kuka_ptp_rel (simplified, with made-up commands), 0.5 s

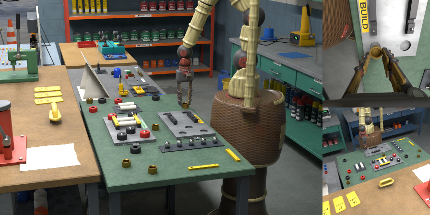R joints -4 -7 39 126 -1 23 60, 349 19 71, -1 -1 -100, 82 57 -1, 36. Torso joints 248. Base. Camera -363 2380 832, 32 -90 -31, -94 -34 0

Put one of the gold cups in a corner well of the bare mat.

PTP_REL {A1 -0.42, A2 1.31, A3 1.59, A4 -0.36, A5 -0.04, A6 -2.61, A7 0.46}
GRIP(27.8)
